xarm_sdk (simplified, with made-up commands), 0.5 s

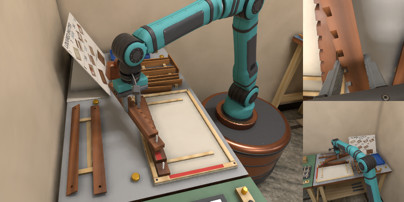R 760 351 96, 0 0 -100, 93 36 0, 36. Camera 793 966 607, -13 -77 -62, -99 16 2
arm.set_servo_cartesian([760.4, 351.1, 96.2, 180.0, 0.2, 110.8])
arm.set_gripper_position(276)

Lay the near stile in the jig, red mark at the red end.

arm.set_servo_cartesian([700.2, 359.1, 122.8, 180.1, 0.3, 149.7])
arm.set_gripper_position(200)
